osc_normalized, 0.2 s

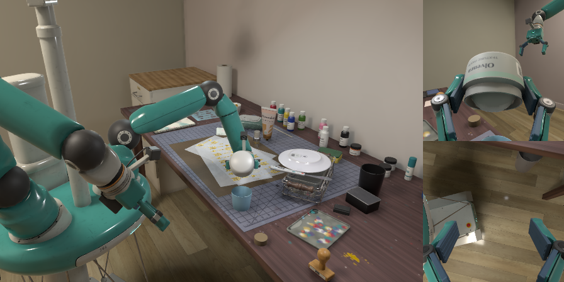R 452 -75 992, 11 50 -86, 98 -21 0, 95. L 455 324 941, 40 -84 37, -88 -46 -9, 74. Camera 910 -496 1443, -52 75 -41, 82 57 -1

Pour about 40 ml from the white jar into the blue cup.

[0.000, 0.000, 0.000, 0.000, 0.000, 0.000, -0.97, 0.020, 0.010, 0.004, -0.045, 0.079, -0.003, -0.35]
